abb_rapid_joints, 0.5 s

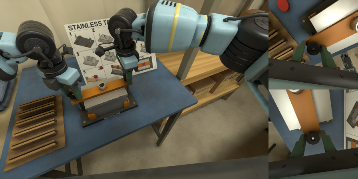R joints 122 10 -95 78 -82 88 -40, 535 -9 122, 0 0 -100, 96 29 0, 40. L joints 120 45 -91 112 -85 91 42, 462 195 122, 0 -1 -100, -41 -91 1, 40. Torso joints 427. Base. Head -5 50. Camera 180 -7 466, 64 -6 -77, -9 -100 0
T_ROB_R: MoveAbsJ [122.2,10.0,-95.2,77.8,-81.9,87.9,-39.6], vmax, fine, tool0;
T_ROB_R: g_MoveTo 39.8;
T_ROB_L: MoveAbsJ [120.0,45.0,-90.9,111.5,-85.0,91.1,42.2], vmax, fine, tool0;
T_ROB_L: g_MoveTo 39.7;
Set_torso [427.4];
Set_base [0.0,0.0,0.0];
Set_head [-5.1,50.0];

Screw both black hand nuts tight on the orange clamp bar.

T_ROB_R: MoveAbsJ [120.9,10.3,-93.3,78.0,-83.4,89.0,-102.4], vmax, fine, tool0;
T_ROB_L: MoveAbsJ [121.4,45.0,-92.6,111.8,-84.7,90.0,105.3], vmax, fine, tool0;
Set_base [0.2,0.2,0.0];
